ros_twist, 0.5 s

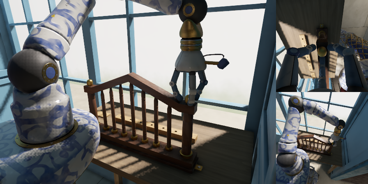R 350 -302 250, 0 -1 -100, -84 55 -1, 36, tips 0 -27 146, 22 12 146, -22 14 146. Base. Camera -187 -463 473, 79 51 -34, 53 -85 -4

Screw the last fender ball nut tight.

twist: {linear: {x: 0.000, y: 0.000, z: 0.000}, angular: {x: 0.00, y: 0.00, z: 0.00}}
gripper: {position: 0.108}
thumb: {thumb_x: 0.000, thumb_y: -0.052, thumb_z: 0.001}
index: {index_x: 0.045, index_y: 0.026, index_z: 0.001}
middle: {middle_x: -0.068, middle_y: 0.039, middle_z: -0.006}
cmd_vel: {linear: {x: 0.000, y: 0.000}, angular: {z: 0.000}}
